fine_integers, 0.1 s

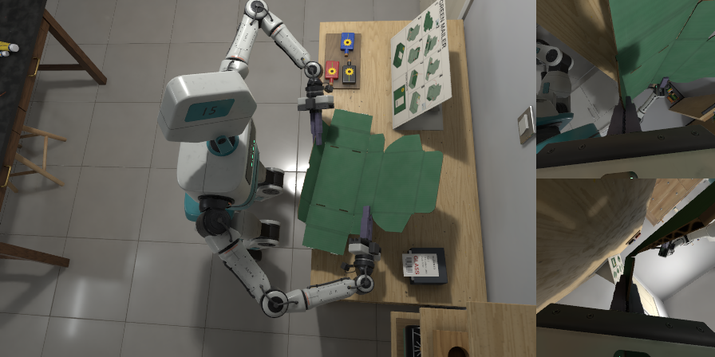R 540 -122 113, 6 99 -9, -61 11 78, 2. L 353 124 128, 9 -90 -43, 87 -15 48, 3. Base. Camera 391 -502 1606, -13 30 -94, 99 8 -11
53951,-12184,11300,-5996,19257,17279,241,35293,12360,12832,17609,10868,-5743,252,0,0,0

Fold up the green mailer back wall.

55024,-10537,9525,-7687,18387,16413,15,36977,12468,10826,17087,13180,-7721,6,16,-3,2
